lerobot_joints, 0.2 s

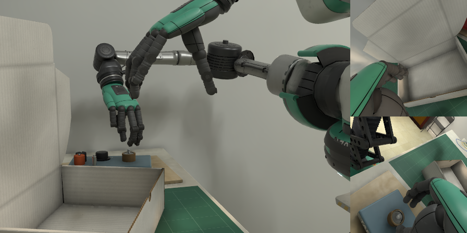R joints 126 58 -114 71 139 -98 -100, 515 -333 91, 0 -1 -100, -39 92 -1, 40, tips 15 19 124, 24 75 125, 6 74 125, -10 41 65, -21 39 59. L joints 126 36 -75 113 83 -101 75, 463 49 245, -1 0 -100, -100 0 1, 96, tips 15 12 123, 21 -106 124, 4 -106 125, -13 -107 122, -28 -104 102. Torso joints 169. Base. Camera 560 661 296, -16 -98 -15, -99 16 -1
{"right_j1.pos": 126.2, "right_j2.pos": 58.0, "right_j3.pos": -114.0, "right_j4.pos": 71.1, "right_j5.pos": 138.8, "right_j6.pos": -97.6, "right_j7.pos": -99.9, "right_grip.pos": 42, "right_thumb_x.pos": 14.9, "right_thumb_y.pos": 19.2, "right_thumb_z.pos": 124.2, "right_index_x.pos": 24.1, "right_index_y.pos": 74.6, "right_index_z.pos": 125.0, "right_middle_x.pos": 6.0, "right_middle_y.pos": 74.5, "right_middle_z.pos": 124.8, "right_ring_x.pos": -9.7, "right_ring_y.pos": 40.6, "right_ring_z.pos": 65.5, "right_little_x.pos": -21.5, "right_little_y.pos": 39.0, "right_little_z.pos": 59.1, "left_j1.pos": 126.1, "left_j2.pos": 35.8, "left_j3.pos": -74.8, "left_j4.pos": 112.6, "left_j5.pos": 82.7, "left_j6.pos": -100.7, "left_j7.pos": 74.9, "left_grip.pos": 100, "left_thumb_x.pos": 15.1, "left_thumb_y.pos": 12.0, "left_thumb_z.pos": 123.1, "left_index_x.pos": 21.1, "left_index_y.pos": -105.7, "left_index_z.pos": 124.2, "left_middle_x.pos": 4.0, "left_middle_y.pos": -106.3, "left_middle_z.pos": 125.3, "left_ring_x.pos": -12.5, "left_ring_y.pos": -106.9, "left_ring_z.pos": 121.6, "left_little_x.pos": -28.1, "left_little_y.pos": -104.4, "left_little_z.pos": 102.2, "t1.pos": 169.1, "forward.pos": 0.0, "left.pos": 0.0, "turn_left.pos": 0.0}

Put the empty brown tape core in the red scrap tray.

{"right_j1.pos": 124.0, "right_j2.pos": 58.7, "right_j3.pos": -114.0, "right_j4.pos": 71.8, "right_j5.pos": 138.2, "right_j6.pos": -95.8, "right_j7.pos": -100.5, "right_grip.pos": 42, "right_thumb_x.pos": 15.0, "right_thumb_y.pos": 19.1, "right_thumb_z.pos": 124.3, "right_index_x.pos": 24.1, "right_index_y.pos": 74.7, "right_index_z.pos": 125.0, "right_middle_x.pos": 6.0, "right_middle_y.pos": 74.5, "right_middle_z.pos": 124.7, "right_ring_x.pos": -9.7, "right_ring_y.pos": 39.9, "right_ring_z.pos": 65.8, "right_little_x.pos": -21.3, "right_little_y.pos": 39.0, "right_little_z.pos": 59.2, "left_j1.pos": 126.1, "left_j2.pos": 35.8, "left_j3.pos": -74.8, "left_j4.pos": 112.6, "left_j5.pos": 82.7, "left_j6.pos": -100.7, "left_j7.pos": 74.9, "left_grip.pos": 100, "left_thumb_x.pos": 15.1, "left_thumb_y.pos": 12.0, "left_thumb_z.pos": 123.1, "left_index_x.pos": 21.1, "left_index_y.pos": -105.7, "left_index_z.pos": 124.2, "left_middle_x.pos": 4.0, "left_middle_y.pos": -106.3, "left_middle_z.pos": 125.3, "left_ring_x.pos": -12.5, "left_ring_y.pos": -106.9, "left_ring_z.pos": 121.6, "left_little_x.pos": -28.1, "left_little_y.pos": -104.4, "left_little_z.pos": 102.2, "t1.pos": 169.0, "forward.pos": 0.0, "left.pos": 0.0, "turn_left.pos": 0.0}
